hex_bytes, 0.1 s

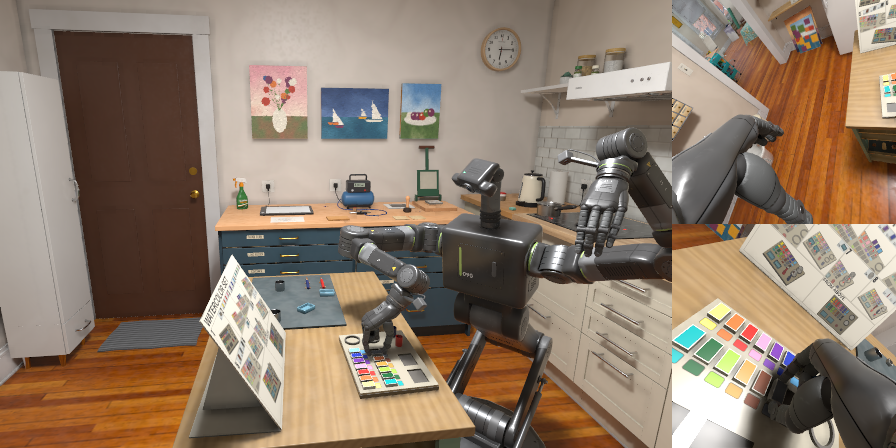R 114 600 1001, 0 100 -2, -98 0 -18, 15, tips 15 26 124, 15 66 125, 6 45 63, -10 43 56, -22 42 51. L 534 235 816, 0 100 0, 67 0 74, 96, tips 15 12 123, 21 -106 124, 4 -106 125, -13 -107 122, -28 -104 102. Base. Camera 632, 0 23 97, 100 0 0

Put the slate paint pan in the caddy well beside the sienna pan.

8017FD7FC800800800FE97F97C380D7F7849813800800800800800800800800800800800800800800800000800800800800800800800800800800800800800800800800800800
